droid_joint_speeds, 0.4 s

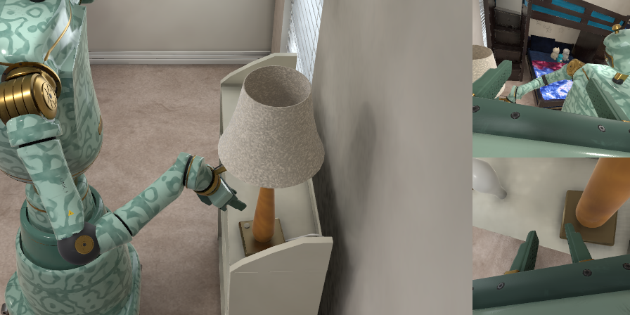R joints 23 40 -34 112 55 -76 -143, 500 -199 97, 56 28 -78, 44 -90 0, 40. L joints 79 25 -14 93 -81 105 -54, 387 114 645, -32 -94 -7, -95 32 2, 110. Torso joints 373. Camera 407 -1315 1339, 6 71 -70, 100 -5 3

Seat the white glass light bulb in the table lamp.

[0.44, -0.72, -0.27, -0.32, -0.04, -0.82, 0.58, 0.27, 0.00, 0.00, 0.00, 0.01, 0.00, 0.00, 0.00, 0.00, 0.001]
